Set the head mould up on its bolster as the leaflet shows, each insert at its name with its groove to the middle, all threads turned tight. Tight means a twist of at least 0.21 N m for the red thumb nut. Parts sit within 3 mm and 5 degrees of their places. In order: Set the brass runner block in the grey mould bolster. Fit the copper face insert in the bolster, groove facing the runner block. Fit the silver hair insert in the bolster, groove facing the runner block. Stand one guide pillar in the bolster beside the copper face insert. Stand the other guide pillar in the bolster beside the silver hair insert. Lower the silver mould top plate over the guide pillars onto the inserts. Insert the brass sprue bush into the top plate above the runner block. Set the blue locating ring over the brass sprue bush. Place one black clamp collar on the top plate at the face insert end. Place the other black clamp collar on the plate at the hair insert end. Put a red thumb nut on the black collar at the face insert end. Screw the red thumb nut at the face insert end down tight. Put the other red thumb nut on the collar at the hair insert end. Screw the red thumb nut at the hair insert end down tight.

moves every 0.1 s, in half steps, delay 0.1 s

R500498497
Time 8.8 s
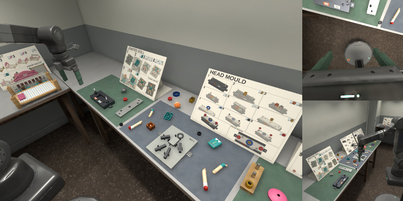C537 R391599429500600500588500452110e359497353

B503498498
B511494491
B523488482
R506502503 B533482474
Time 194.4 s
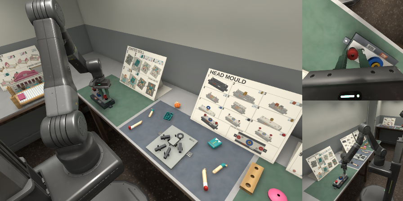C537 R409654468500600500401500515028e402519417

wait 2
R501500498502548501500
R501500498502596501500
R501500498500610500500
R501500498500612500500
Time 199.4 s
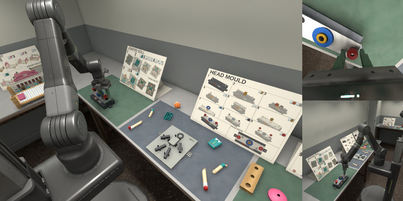C537 R409654468500600500599500488038e402519417

R501498498500388500500
R501498498500388500500
R501498498502386501500
R499500497502386501500
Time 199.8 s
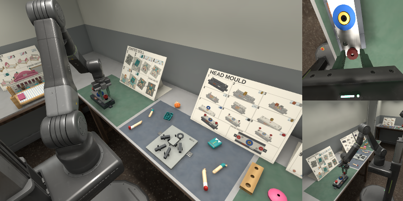C537 R409655468500600500574500568038e402519417

R499498497500388500500
R500498500501388498500
R500498500501386498500
R501500498500386500500
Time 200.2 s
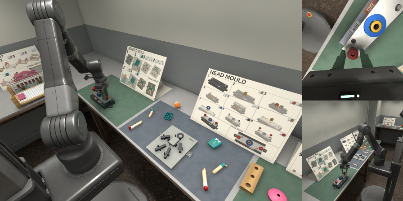C537 R409654468500600500485500599038e402519417

R501500498500386500500
R501498498500388500500
R499498497500388500500
R501498498500394500462
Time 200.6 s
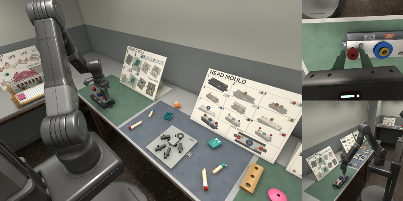C537 R409655468500600500415500552038e402519417

R501498498500434500500
hold
hold
hold
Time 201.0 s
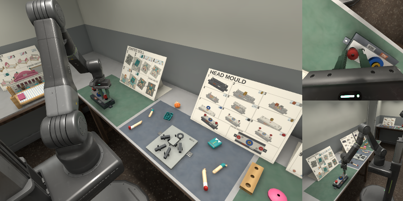C537 R409654468500600500401500515028e402519417

hold
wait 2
R502500496500548500500
R502500496500596500500
R502500496500612500500
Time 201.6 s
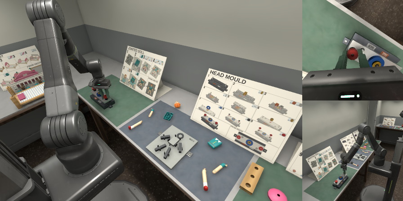C537 R409655468500600500405500530028e402519417

R502500496500614500500
R502500496500614500500
R502500496500614500500
R502500496500614500500
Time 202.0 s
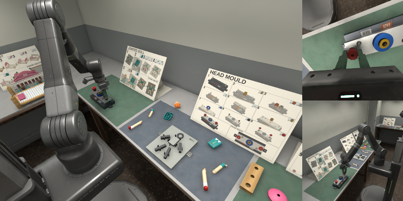C537 R409655468500600500460500592028e402519417

R502500496500614500500
R502500496500614500500
R502500496500614500500
R502500496500614500500
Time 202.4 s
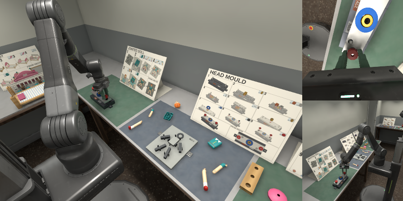C537 R409655468500600500544500590028e402519417

R502500496500614500500
R502500496500614500500
R502500496500614500500
R502500496500614500500
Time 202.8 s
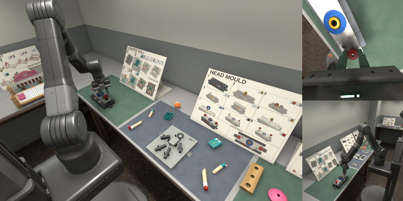C537 R409655468500600500597500524028e402519417

R502500496500610500500
R502500496500582500500
R502500496500554500500
R502500496500542500500
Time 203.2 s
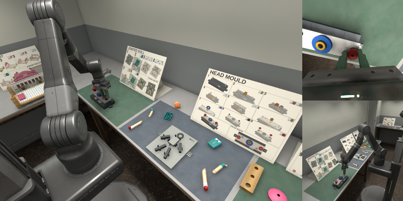C537 R409655468500600500587500450028e402519417

R502500496500538500500
R502500496500538500500
R502500496500542500500
R502500496500570500500
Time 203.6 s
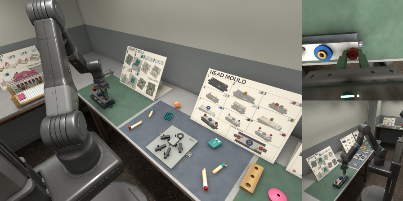C537 R409655468500600500568500426028e402519417

R502500496500600500500
R502500496500612500500
R502500496500612500500
R502500496500614500500
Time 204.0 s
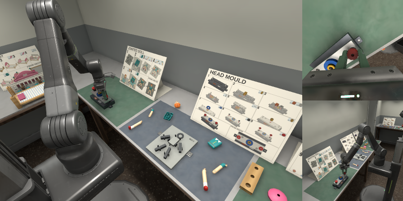C537 R409655468500600500507500400028e402519417

R502500496500614500500
R502500496500614500500
R502500496500606500510
R502500496500566500500
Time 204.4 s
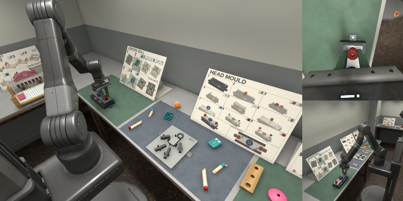C537 R409655468500600500429500430028e402519417

R502500496500524500500
hold
R501498498500492500500
R498498499500450500500
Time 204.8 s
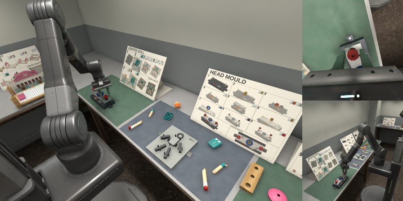C537 R409655468500600500411500454038e402519417

R498498499500408500500
R501498498500390500500
R501498498500386500500
R501500498500384500500
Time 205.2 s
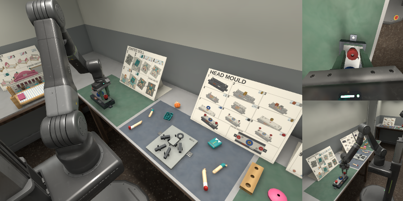C537 R409655468500600500451500413038e402519417

R501500498500384500500
R501498498500386500500
R501498498500386500500
R499498497500386500500
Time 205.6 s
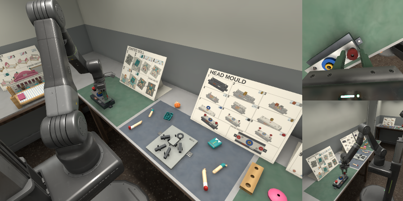C537 R409655468500600500537500407038e402519417

R499500497500386500500
R501498498500386500500
R501498498500386500500
R501498498500386500500
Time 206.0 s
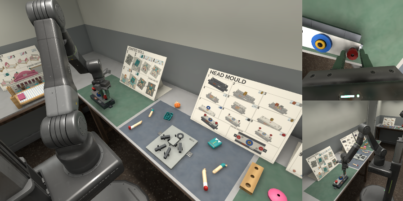C537 R409655468500600500595500469038e402519417

R501500498500386500500
R501500498500386500500
R501498498500384500500
R499498497500384500500
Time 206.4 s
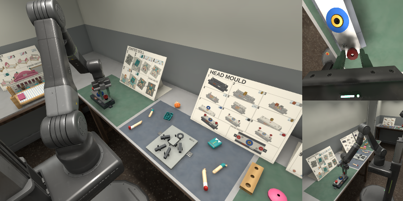C537 R409655468500600500578500562038e402519417

R499498497501386498500
R501498498501386498500
R501498498500394500462
R501500498500434500500
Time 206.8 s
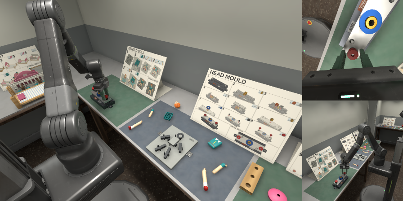C537 R409655468500600500513500599038e402519417

hold
hold
R499498497500500500500
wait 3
R499498497500544500500
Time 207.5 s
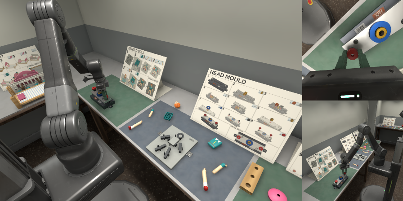C537 R409655468500600500483500599028e402519417

R499498497500586500500
R499498497500598500500
R501498498500600500500
R501498498500600500500
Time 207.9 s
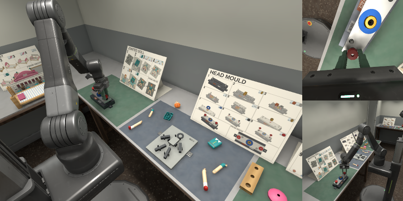C537 R409655468500600500534500594028e402519417

R501498498500596500500
R501498498502572501500
R501498498502546501500
R501498498500536500500
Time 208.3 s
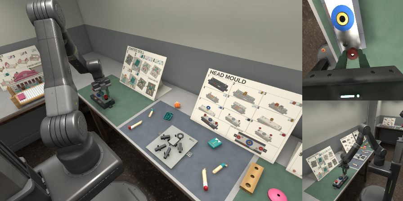C537 R409655468500600500585500552028e402519417

R501498498500532500500
R501498498500532500500
R501498498500538500500
R501498498500562500500
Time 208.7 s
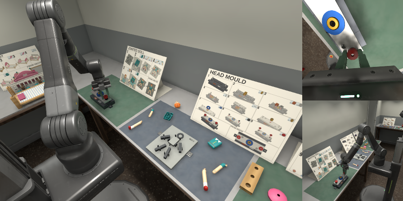C537 R409655468500600500596500528028e402519417

R501498498500586500500
R501498498500598500500
R501498498500596500500
R501498498500578500500
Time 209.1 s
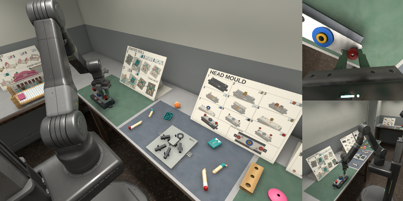C537 R409655468500600500595500469028e402519417

R501498498500560500500
R501498498500552500500
R501498498500484500500
hold
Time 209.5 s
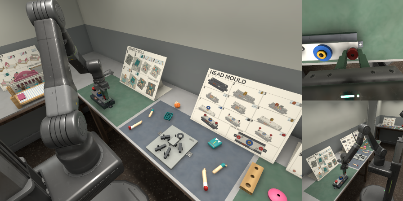C537 R408655468500600500568500426028e402519417

hold
hold
hold
R501498498500508500500
R501498498500516500500
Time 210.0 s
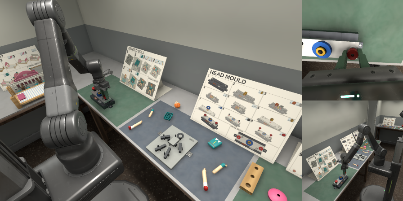C537 R408655468500600500579500438028e402519417

R501498498500520500500
R501498498500520500500
R501498498502514501500
hold
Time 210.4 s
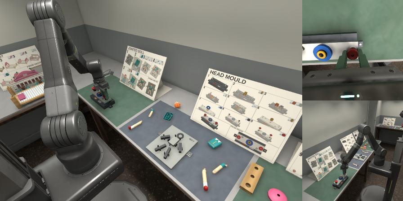C537 R408655468500600500570500429028e402519417

hold
R501498498500516500500
R501498498500530500500
R501498498500534500500
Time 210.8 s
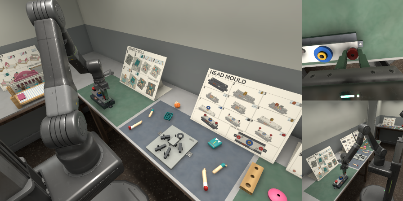C537 R408655468500600500565500424028e402519417

R501498498500534500500
R501498498500526500500
R501498498500516500500
R501498498500514500500
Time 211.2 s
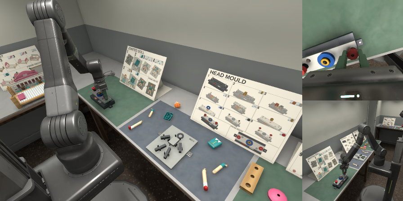C537 R409655468500600500547500412028e402519417

R499498497500512500500
R499498497500512500500
R499498497500514500500
R501498498502522501500
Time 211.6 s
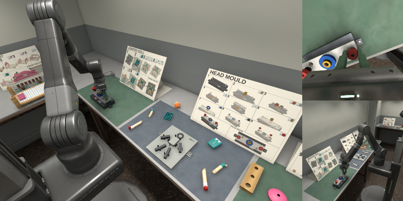C537 R408655468500600500538500408028e402519417

R501498498502530501500
R501498498500534500500
R501498498500490500500
hold
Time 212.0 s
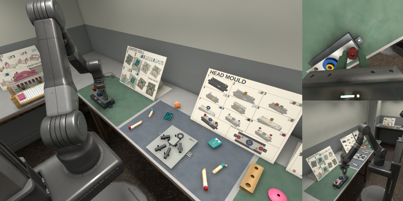C537 R408655468500600500520500402028e402519417

hold
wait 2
R501498498500498500512
hold
hold
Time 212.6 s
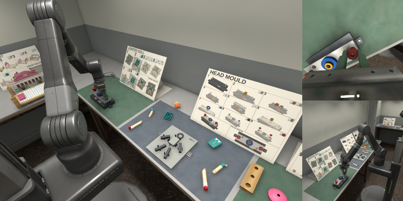C537 R408655468500600500529500404027e402519417

hold
hold
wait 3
R501500498500500500461
R501500498501502498500
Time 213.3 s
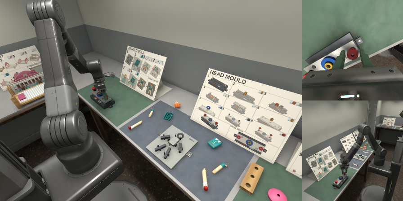C537 R408655468500600500530500405039e402519417

R499498497501506498500
R499498497502510501500
R499498497502514501500
R499498497500516500500
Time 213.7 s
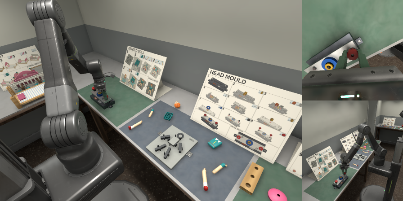C537 R409655468500600500527500404028e402519417

hold
hold
R499498497500508500500
R499498497500514500500
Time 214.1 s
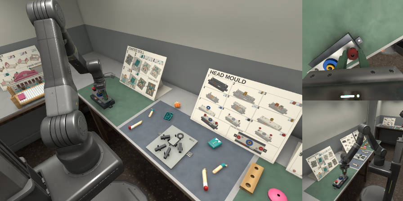C537 R409655468500600500521500402028e401519417

hold
hold
R499498497500504500513
hold
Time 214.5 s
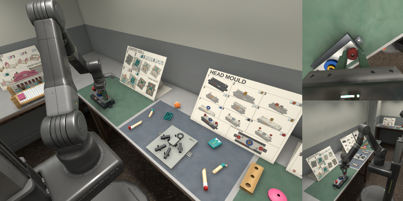C537 R408655468501600500516500401028e401519417

hold
hold
R501498498
hold
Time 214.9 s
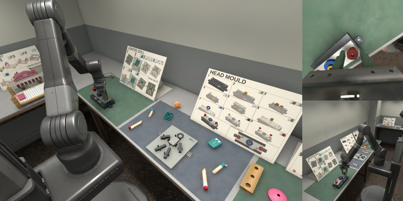C537 R408655468501600500514500401041e401519417

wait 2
R497482501502496501500
R494462506502488501500
R484436516500472500500
R469416531500456500540
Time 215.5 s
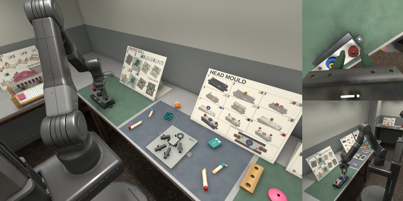C537 R407649470500600501521501402041e402516413

R454414546500442500540
R448424554500436500540
R456446547500450500540
R470470529500468500540
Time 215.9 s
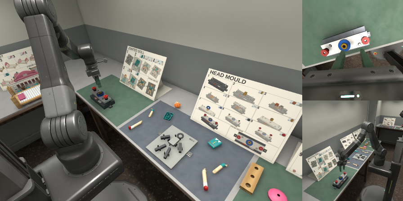C537 R399634479500600501556501417048e399513409

R485486515500482500540
R494492506
hold
R499500497500500500500
